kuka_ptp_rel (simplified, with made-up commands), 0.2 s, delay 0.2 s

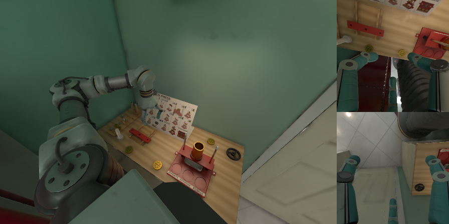R joints 80 59 -66 123 -136 135 126, 399 -288 338, 0 0 -100, 37 93 0, 142, tips 0 -82 147, 71 41 147, -71 41 147. L joints 96 85 -90 117 -125 117 -43, 352 456 316, -1 -1 -100, 81 -59 0, 71, tips 0 44 146, 38 -22 146, -38 -22 146. Torso joints 457. Base. Head 44 39. Camera 87 60 743, 56 53 -64, 69 -72 0

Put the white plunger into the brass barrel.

R: PTP_REL {A1 0.01, A2 -0.03, A3 -0.03, A4 -0.07, A5 -0.01, A6 -0.01, A7 -0.03}
L: PTP_REL {A1 -2.92, A2 3.70, A3 -2.39, A4 -5.66, A5 2.01, A6 -7.19, A7 -4.14}
L: GRIP(72.1)
